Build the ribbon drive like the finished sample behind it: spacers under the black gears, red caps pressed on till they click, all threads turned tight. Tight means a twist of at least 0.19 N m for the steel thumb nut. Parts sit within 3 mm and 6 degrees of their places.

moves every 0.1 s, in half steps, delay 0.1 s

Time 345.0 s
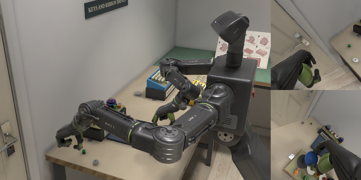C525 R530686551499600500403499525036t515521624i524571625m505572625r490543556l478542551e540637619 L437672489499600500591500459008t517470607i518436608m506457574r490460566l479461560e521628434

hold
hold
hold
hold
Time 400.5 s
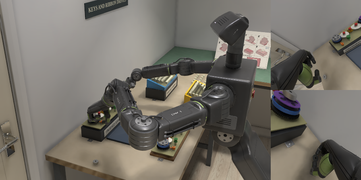C525 R473716668500600500400500507014t517523606i518561608m506543574r490540566l479539560e570650658 L459673538500600500591500459011t517472606i518434608m506457574r490460566l479461559e504630453

Ri501494500
Rt500503499i500499498m500500499r500500499l500500499
Rt500506498i500498497m500500497r500500497l500500498
Rt501506498l501500497
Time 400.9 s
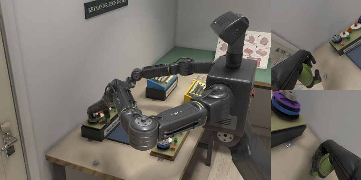C525 R473715668500600500400500507013t516522607i519557609m506543574r490540566l479539560e570650658 L459673538500600500591500459011t517472606i518434608m506457574r490460566l479461559e504630453

Ri501495497m500500497r500500497
Rm500500497r500500497l501501497
hold
Rt500502498m500500497r500500497l500500498
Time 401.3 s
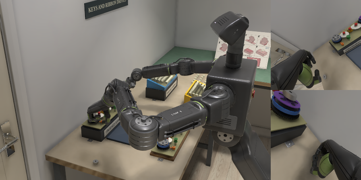C525 R473716668500600500400500507011t517526607i518560608m506544570r490540563l479539557e570650658 L459673538500600500591500459011t517472606i518434608m506457574r490460566l479461559e504630453

Rm500500497r500500497l500500498
R502494499
R502486499m500500497r500501497l500501498
R508474494500496500500
